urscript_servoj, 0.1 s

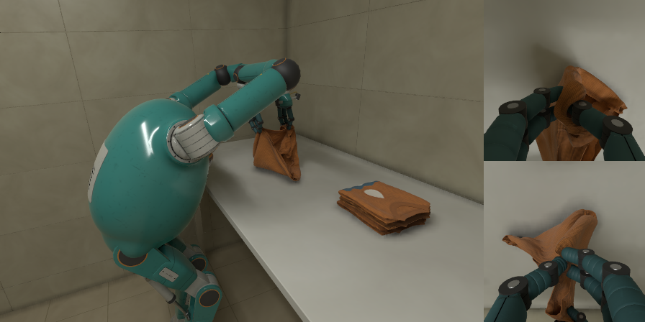R joints 143 35 -80 102 103 -90 7, 424 64 199, 25 -5 -97, 1 100 -5, 0, tips 0 -4 146, 12 5 147, -12 8 148. L joints 138 51 -91 85 -71 84 -29, 568 64 192, 13 -4 -99, -1 -100 4, 0, tips 0 7 146, 12 -6 147, -12 -5 147. Torso joints 375. Base. Camera -102 -993 490, 36 87 -34, 91 -40 -5
servoj([2.4876, 0.6081, -1.3997, 1.7780, 1.7933, -1.5753, 0.1290]) # right
rq_move(255) # right
set_thumb([0.000, -0.004, 0.146]) # right
set_index([0.012, 0.005, 0.147]) # right
set_middle([-0.012, 0.008, 0.148]) # right
servoj([2.4017, 0.8981, -1.5818, 1.4881, -1.2449, 1.4610, -0.4994]) # left
rq_move(255) # left
set_thumb([0.000, 0.007, 0.146]) # left
set_index([0.012, -0.006, 0.147]) # left
set_middle([-0.012, -0.005, 0.147]) # left
set_torso([0.375])
set_base([0.000, 0.000, 0.0000])

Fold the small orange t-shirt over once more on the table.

servoj([2.4918, 0.5709, -1.4014, 1.7442, 1.7881, -1.5779, 0.1319]) # right
set_thumb([0.000, 0.023, 0.129]) # right
set_index([0.012, -0.015, 0.136]) # right
set_middle([-0.012, -0.015, 0.135]) # right
servoj([2.3908, 0.9290, -1.5794, 1.5059, -1.2455, 1.4585, -0.5125]) # left
set_thumb([0.000, -0.021, 0.129]) # left
set_index([0.012, 0.016, 0.136]) # left
set_middle([-0.012, 0.015, 0.135]) # left
